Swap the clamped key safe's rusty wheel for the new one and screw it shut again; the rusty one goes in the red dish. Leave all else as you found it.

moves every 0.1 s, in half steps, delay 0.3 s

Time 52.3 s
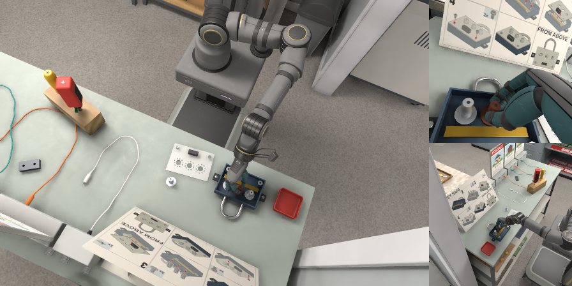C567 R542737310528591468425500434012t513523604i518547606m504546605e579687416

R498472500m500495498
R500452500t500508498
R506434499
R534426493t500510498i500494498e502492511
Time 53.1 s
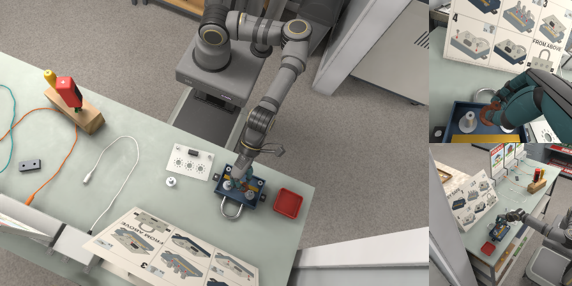C567 R545725310528591468425500434010t513524604i518547605m503545606e579684417

R620516471504500503500e500542482
R614532472e497546475
R601542475
R569548483502500500500
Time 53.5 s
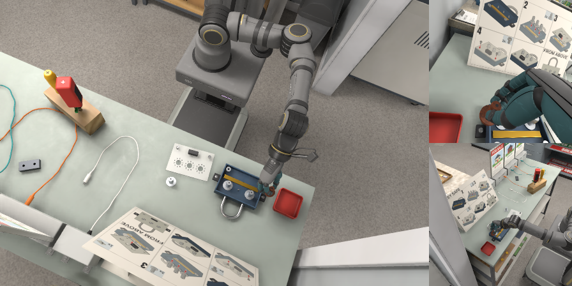C567 R568721305525592470424500435009t513524604i518546605m503545605e579690416

R535546491
R511530498
R500514500
R498502500t499508498i499497499
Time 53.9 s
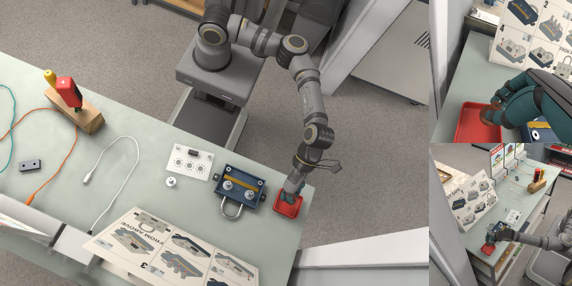C567 R582728302524593471424500435009t513524604i518546605m503545605e579695412

hold
R498498500
hold
hold
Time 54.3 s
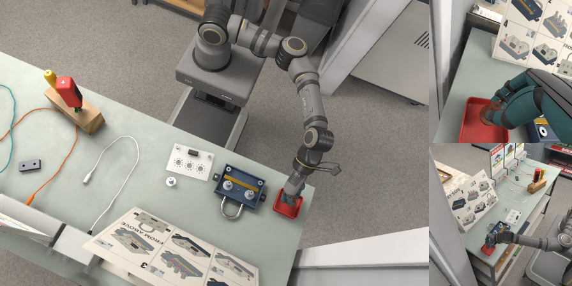C567 R583731302524593471424500435009t513524604i518547605m503545605e578696412

hold
R498498502
hold
hold
R498498500
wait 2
R496510499
R496522499
R498534500
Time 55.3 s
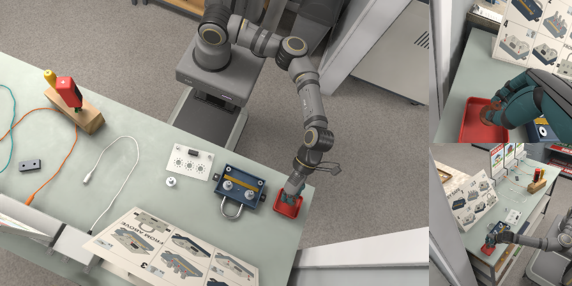C567 R583731302524593471424500435010t513524604i517547605m503545605e578696412

R498536500
R498534500
R498528500
R498518500
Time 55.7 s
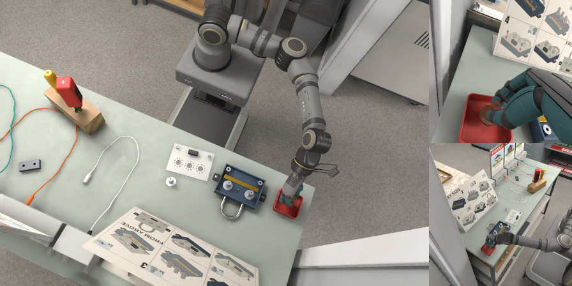C567 R583735302524593471424500435010t513524604i517547605m503545605e578698412

hold
hold
hold
Rt499504499i500498500m501497499
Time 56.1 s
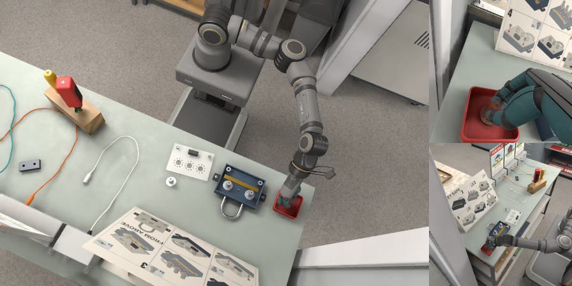C567 R583740301524593471424500435010t513524604i517547605m503545605e579700412

Rt500501500i500499500m500499500
Rt500499500i500501500m500501500
Rt500498500i500502500m500502500
Rt500498500i500503500m500503500
Rt500498500i500503500m500503500
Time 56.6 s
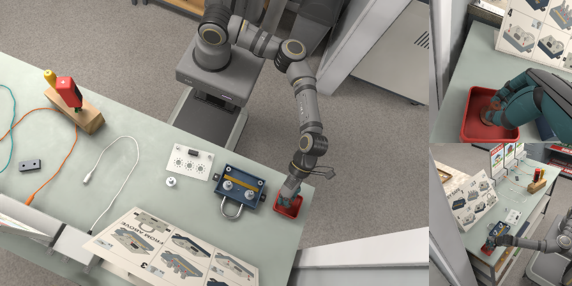C567 R583740301524593471424500435011t512523605i518547606m503546606e579700412

Rt500493500i500510500m500512500
Rt500496500
Rt500499500
hold
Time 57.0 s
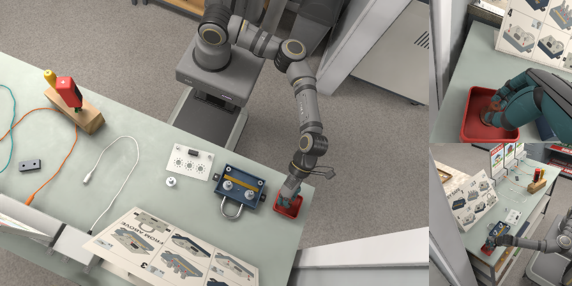C567 R583740301524593471424500435016t512521605i518550605m503549606e579700412

hold
Rt500501500
R498490500
R498472500
R485448501498500502500e502484502
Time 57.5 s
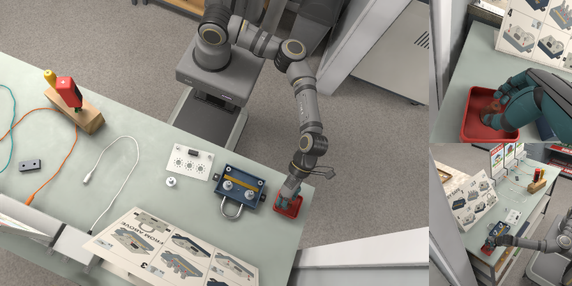C567 R583740301524593471424500435029t512518605i518559606m503560606e579700412

R464430505493498505500e505478513
R436430512488498510500e511486527
R411442519483498515500
R392462521482496517500
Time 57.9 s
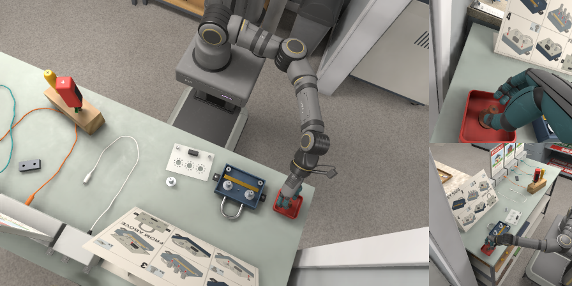C567 R582736301524593471424500435028t512519605i518559606m503560606e579698412

R380480521488494518500
R376494520496492518500e503482515
R376504520501490516500
R376510520501490516500
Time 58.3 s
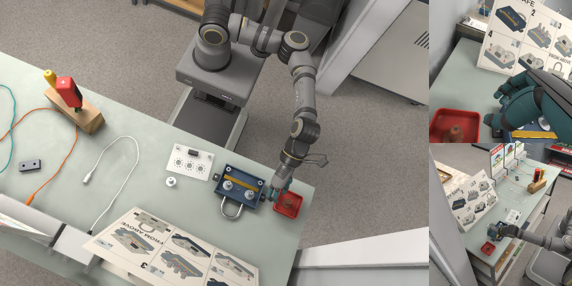C567 R569725304518591463426488434028t512519605i518559606m503560606e581696418

R376512520501490516500e491464486
R376514520503490517500e486464477
R376512518503490517500e484472468
R378512518507490516500e478474457
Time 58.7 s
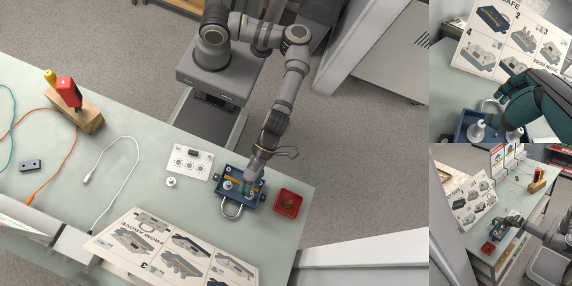C567 R547725307512592462431480430028t512519605i518559606m503560606e581690420

R376510518516488513500e471476443
R376512516527486509500e458480424
R377510514533486507500
R379510514538486506500
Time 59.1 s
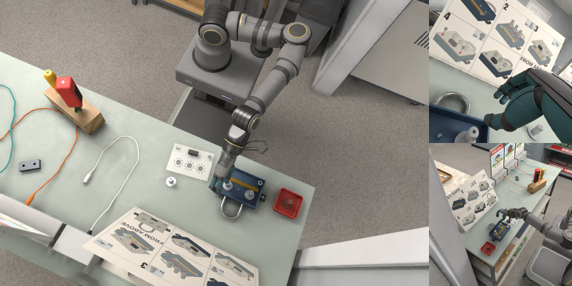C567 R525728310505593464438475426028t512519605i518559606m503560606e578685414

R383510513538486506500
R400508512532488504500
R422506511524492503500e447500447
R450504506516494501500e466502467
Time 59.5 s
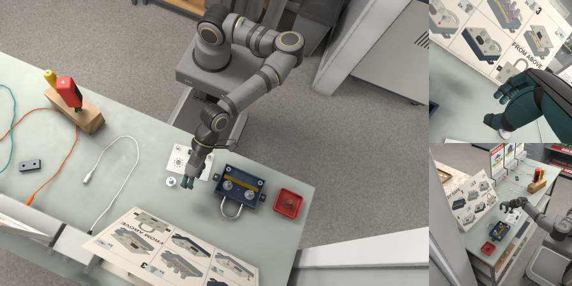C567 R501730314502599485447488416028t512519605i518559606m503560606e566680397

R475502503
hold
hold
hold
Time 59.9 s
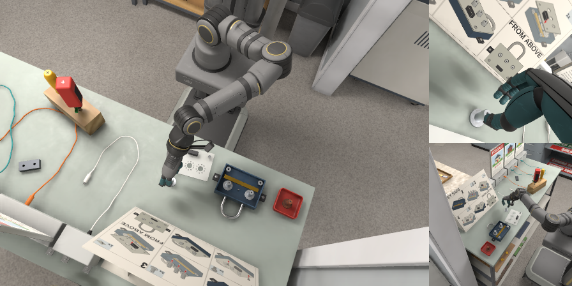C567 R489731316500600499451499413028t512519605i518559606m503560606e559679390

R498512502
R496526501
R496538501
R496540501
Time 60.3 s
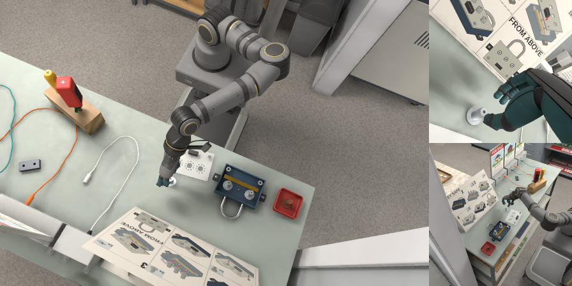C567 R488732316500600500451500413028t512519605i518559606m503560606e559679389

R498538502
R498532502
R498520500
hold
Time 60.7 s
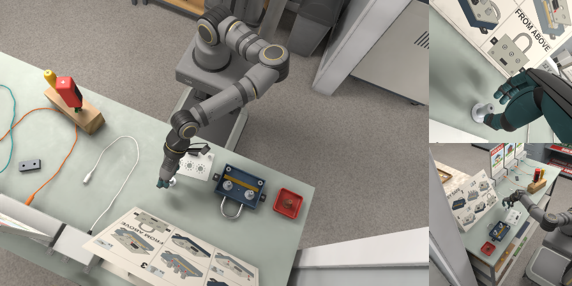C567 R488738316500600500451500413028t512519605i518559606m503560606e558681389

hold
hold
Rt500504500i500496500m501496500
Rt500506500i500494500m501494500
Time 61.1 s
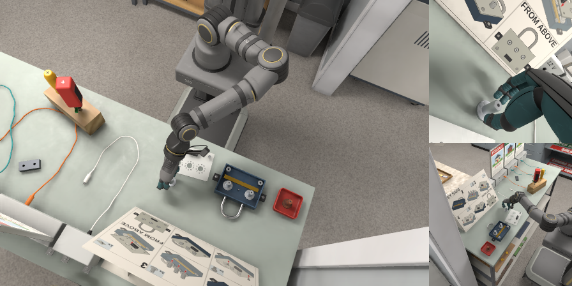C567 R488741316500600500451500413028t512519605i518559606m503560606e558682388

Ri500494500m500494500
Rt500505500i500494500m500494500
Rt500505500i500494500m500494500
Rt500505500i500494500m500494500
Rt500500499i500499499m500494499
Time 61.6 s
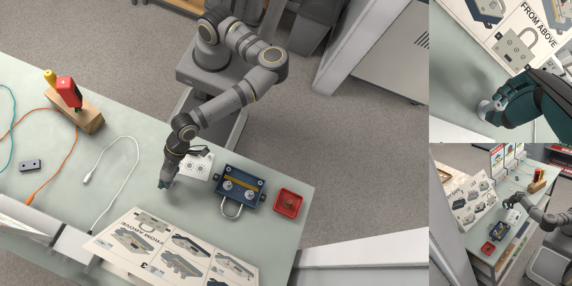C567 R488741316500600500451500413017t513524605i518553606m504554606e558682388

Rt500500499i500499499m500494499
Rt500504499i500496499m500499499
Rt501510498i500493498
Rt501513497i500491498m500499499
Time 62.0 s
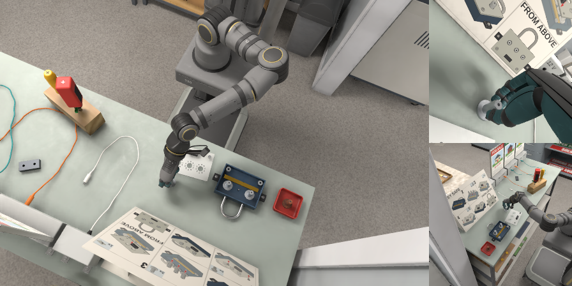C567 R488741316500600500451500413011t512525605i518551606m504546605e558682388

hold
R500496502m500497499
R500482500e504502503
R504464499i498491497
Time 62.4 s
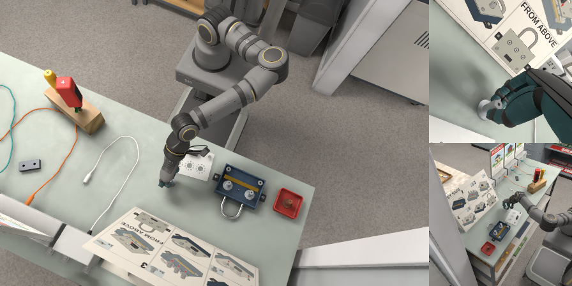C567 R488741316500600500451500413009t512527605i519550606m503546605e558682388

R525444497500498500500
R552434494500496500500t502511497i498490496
R583438492500494500500e540488543
R602452488500494500500t503512496e545498548
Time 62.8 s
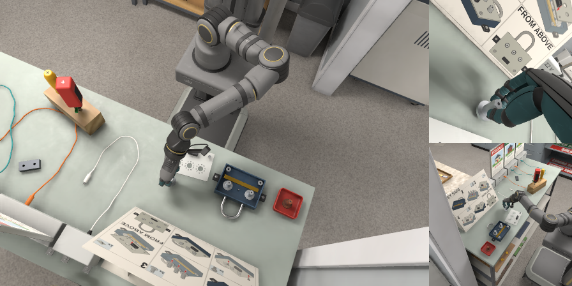C567 R488738316500600500451500413008t512527605i518550606m503546605e559682388

R615466486500492500500t503514496i500489496e547508550
R619476487500492500500e543510549
R619482487500492500500i499488496e540516547
R621486488500492498500t502513496e534514544
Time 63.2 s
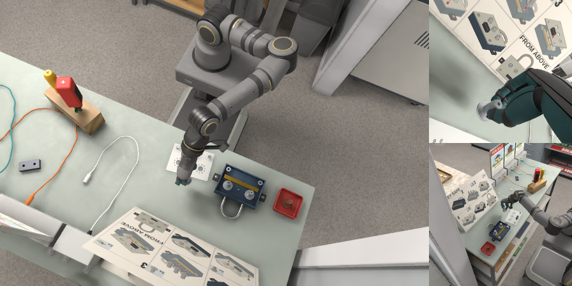C567 R503728314500600500454500411008t512527605i517550606m503545605e565679395

R621488486500492500500e529518538
R617492487500492500500e524516533
R598510489500494500500e519520526
R573532492500496498500e515524517
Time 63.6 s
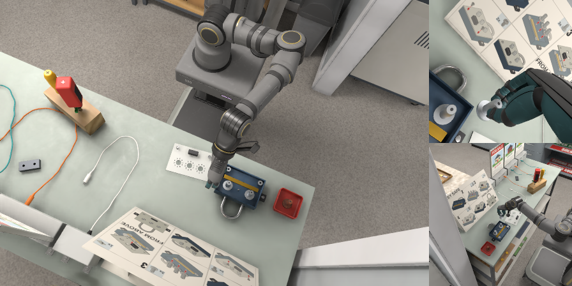C567 R527724312500600500459500409008t513528605i518550606m503545605e573682405

R542546496
R519546498
R502530500
hold
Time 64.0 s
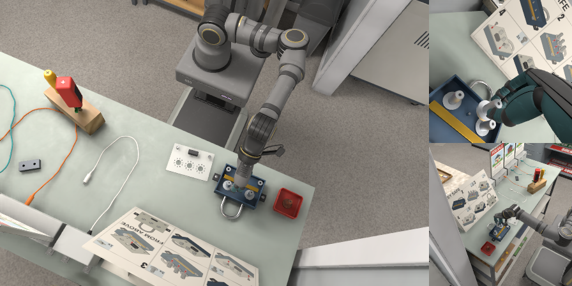C567 R541727310500600500462500408008t513528605i518550606m503545605e576685409

hold
hold
R498504502494498499500
R495508503490498498500
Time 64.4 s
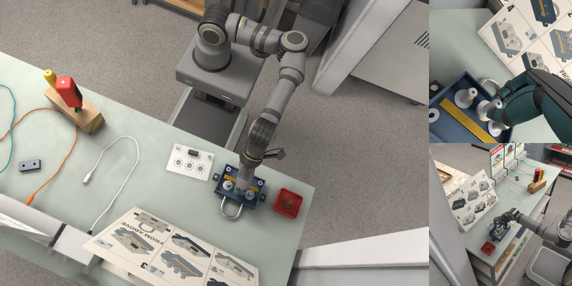C567 R543733310500600500462500407008t513528605i518550606m503545605e576688409

R495512505490500498500
R497514505492500498500
R497514504
R498514502
R498514500
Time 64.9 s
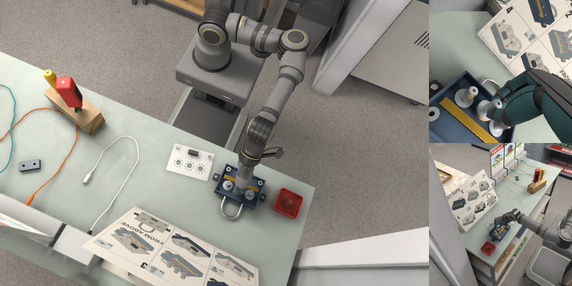C567 R542734311501600496463496407008t513528605i518550606m503545605e577688411

R498514500
R498510500
hold
R498502500
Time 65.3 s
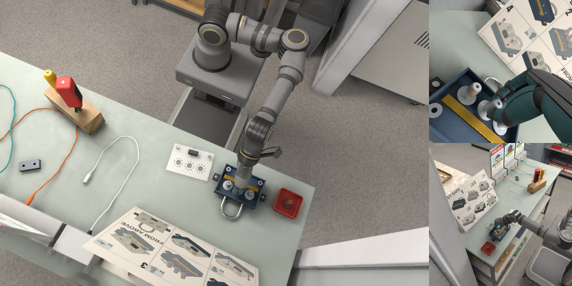C567 R542736311501600494463495407008t513528605i518550606m503545605e578689412

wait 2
Rt500507498i500494498m500499500
Rt500501500i500499500m500499500
Rt500499500i500501500m500501500
Rt500498500i500502500m500502500
Rt500498500i500502500m500503500
Rt500497500i499503500m500504500
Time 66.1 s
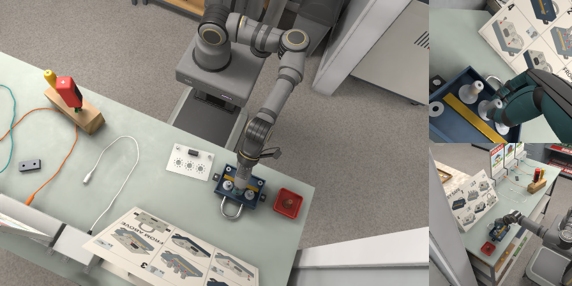C567 R542737311501600494463495407009t512527605i518551607m503545605e578689412

Rt500493500i499508499m500511500
Ri500507499m500511500
hold
Rt501499499
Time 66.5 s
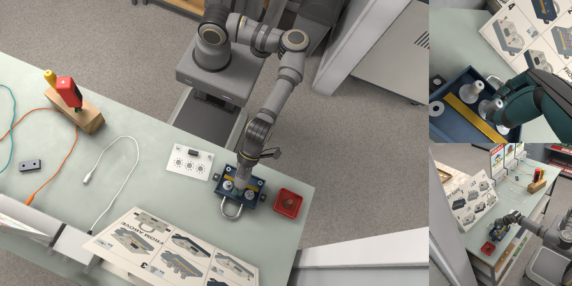C567 R542738311501600494463495407016t512524605i517554607m503549605e578689412

hold
Ri500499500
R498490500
R498472500e500496502
R491448506e499482506
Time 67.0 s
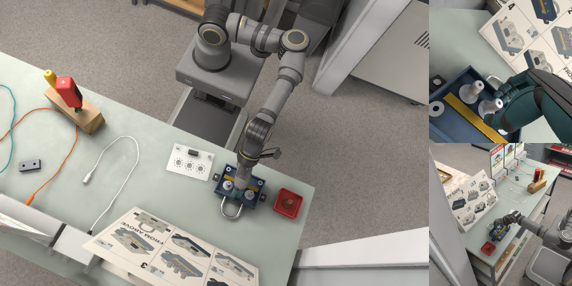C567 R542738311501600494463495407028t513519604i518560606m503559605e578689412

R476428520500498500500e498470510
R452426537502496500500e496460511
R430442555504492501500
R413472566506492501500
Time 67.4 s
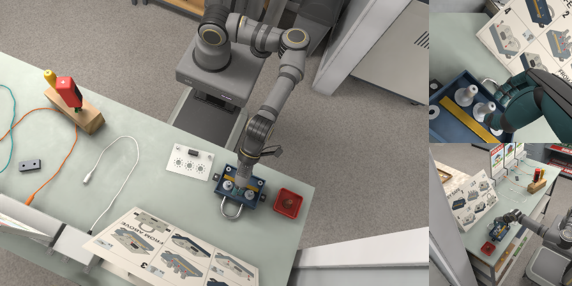C567 R542732311501600494463495407028t513519604i518559606m503559605e578688412

R408502571506490501500e492460511
R408526573506490501500e491472502
R410542572504490501500
R413550568504492503500
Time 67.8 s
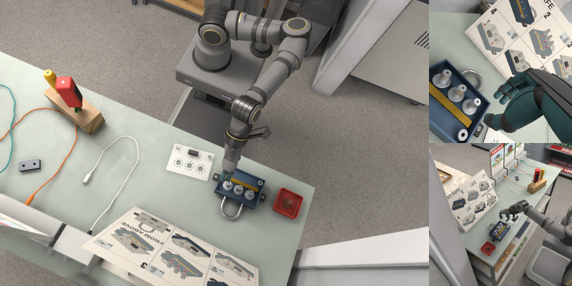C567 R530723321501600495467496406028t513519604i518559606m503559605e577680415

R418550565505492503500
R427542557505492503500
R444532544e485496473
R464520527
